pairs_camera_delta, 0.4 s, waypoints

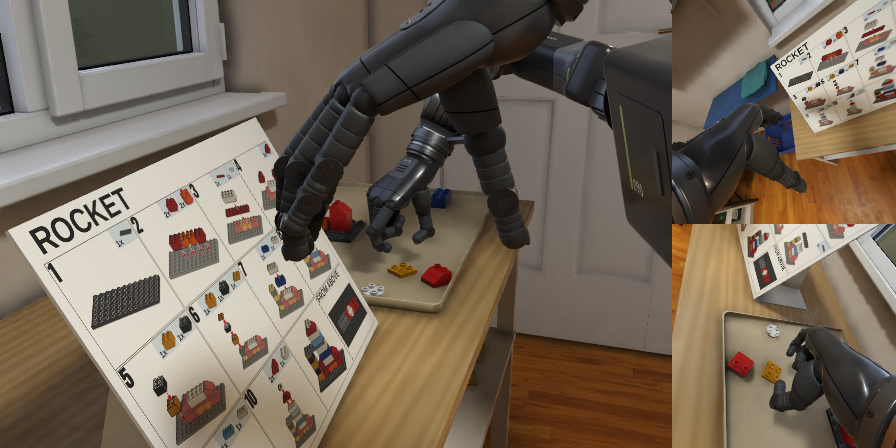R 98 38 1011, 3 95 32, -83 20 -52, 26, tips 16 18 107, 16 76 108, 6 44 74, -10 40 66, -21 39 59. L 40 2 385, 3 95 32, 99 0 -10, 96, tips 15 12 123, 21 -106 124, 4 -106 125, -13 -107 122, -28 -104 102. Base. Camera 406, -3 -95 -32

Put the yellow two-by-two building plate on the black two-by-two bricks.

R: position x=-1 y=+33 z=+13 rotation rx=+0.3 ry=-0.1 rz=+0.3 grip=-1 thumb thumb_x=+0 thumb_y=+1 thumb_z=+0 index index_x=+0 index_y=-1 index_z=+0 middle middle_x=+0 middle_y=+0 middle_z=+0 ring ring_x=+0 ring_y=+0 ring_z=+0 little little_x=+0 little_y=+0 little_z=+0 | L: position x=+0 y=+0 z=+0
